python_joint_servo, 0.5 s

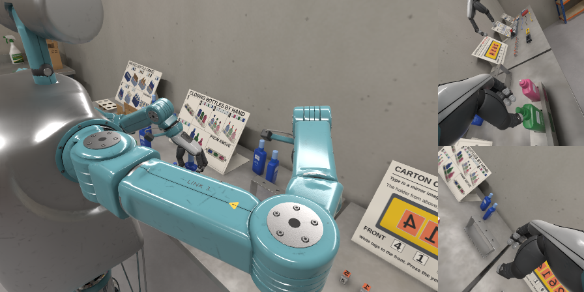R joints 95 81 -84 112 83 -62 18, 462 -373 307, 1 0 -100, 96 27 1, 48, tips 15 16 125, 22 78 126, 4 78 125. L joints 47 16 -58 117 42 -84 17, 371 -37 186, 0 -1 -100, -52 86 -1, 30, tips 15 -25 124, 21 -69 125, 4 -70 125. Torso joints 438. Base. Camera -94 -613 708, 62 60 -50, 71 -70 5
right.servo_j([1.653, 1.411, -1.464, 1.948, 1.444, -1.074, 0.309])
right.gripper.move(0.048)
right.move_thumb(0.015, 0.016, 0.125)
right.move_index(0.022, 0.078, 0.126)
right.move_middle(0.004, 0.078, 0.125)
left.servo_j([0.820, 0.281, -1.004, 2.042, 0.734, -1.467, 0.290])
left.gripper.move(0.030)
left.move_thumb(0.015, -0.025, 0.124)
left.move_index(0.021, -0.069, 0.125)
left.move_middle(0.004, -0.070, 0.125)
torso.move(0.438)
base.move(0.000, 0.000, 0.000)

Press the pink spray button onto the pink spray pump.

right.gripper.move(0.047)
right.move_thumb(0.015, 0.015, 0.125)
right.move_index(0.021, 0.078, 0.126)
left.servo_j([0.877, 0.303, -0.864, 1.935, 0.668, -1.516, 0.461])
left.gripper.move(0.032)
left.move_thumb(0.015, -0.024, 0.124)
left.move_index(0.021, -0.070, 0.125)
left.move_middle(0.004, -0.071, 0.125)
